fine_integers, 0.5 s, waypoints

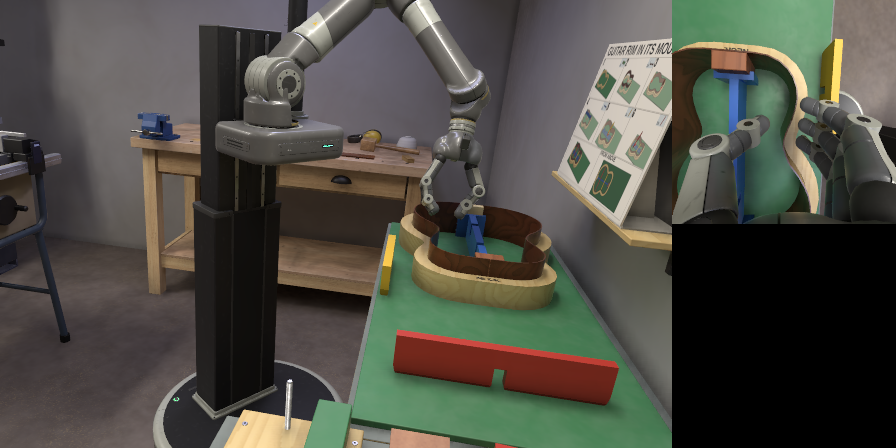R 469 204 1026, 16 -32 -93, -79 -61 7, 38, tips 0 -32 176, 30 29 178, 0 30 178, -30 29 178. Base. Camera 1114 -776 1346, -68 66 -32, 68 73 7
46907,20447,102619,26007,-12627,4240,3814,0,-3170,17567,3035,2925,17801,0,2974,17807,-3034,2932,17801,0,0,0

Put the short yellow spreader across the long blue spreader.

45638,3030,99899,26164,-12551,4137,3837,0,-3263,17558,3034,2935,17795,0,2985,17802,-3034,2943,17796,1,2,2
